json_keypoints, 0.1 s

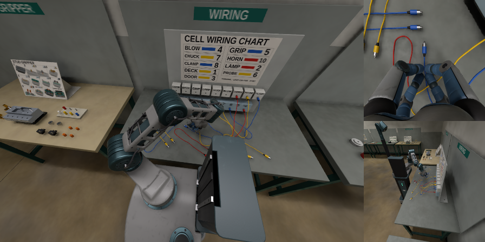R -71 -403 68, 32 -20 -92, -93 -26 -27, 9, tips 0 -14 157, 15 0 157, 0 14 157, -14 0 157. Base. Head -83 52. Camera -51 88 737, 7 -62 -78, -99 -12 0
{"arm": {"points": [-110.1, -379.3, 179.2, -57.7, -399.4, 72.1, -84.9, -407.2, 64.3], "thumb": [0.0, -14.1, 157.2], "index": [14.5, 0.0, 157.5], "middle": [0.0, 14.3, 157.3], "ring": [-14.4, 0.0, 157.4]}, "base": [0.0, 0.0, 0.000], "head": [-1.450, 0.902]}

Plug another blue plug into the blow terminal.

{"arm": {"points": [-93.9, -389.9, 169.8, -29.9, -416.8, 70.9, -55.9, -425.0, 60.6], "thumb": [0.0, -14.2, 157.3], "index": [13.9, 0.0, 157.4], "middle": [0.0, 14.3, 157.4], "ring": [-14.0, 0.0, 157.6]}, "base": [0.2, 0.0, 0.000]}
